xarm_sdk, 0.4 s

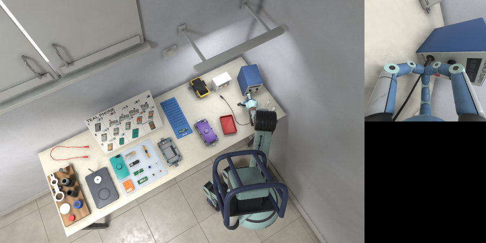R 414 -422 42, 69 -54 -49, -15 -76 63, 1, tips 0 -10 133, 5 3 131, -8 6 133. Base. Camera 47 460 1596, 30 -24 -92, -60 -80 1
arm.set_servo_cartesian([413.8, -422.4, 41.7, 127.5, -37.1, 26.9])
arm.set_gripper_position(8)
arm.move_thumb(0.0, -10.0, 132.7)
arm.move_index(5.3, 2.7, 130.9)
arm.move_middle(-8.2, 5.5, 133.1)
base.move(0.0, 0.0, 0.0)

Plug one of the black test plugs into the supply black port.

arm.set_servo_cartesian([421.7, -425.2, 42.0, 125.6, -37.9, 28.3])
arm.set_gripper_position(0)
arm.move_thumb(0.0, -6.5, 130.5)
arm.move_index(2.4, 1.7, 128.9)
arm.move_middle(-2.3, 1.5, 129.1)
base.move(0.0, 0.2, 0.0)
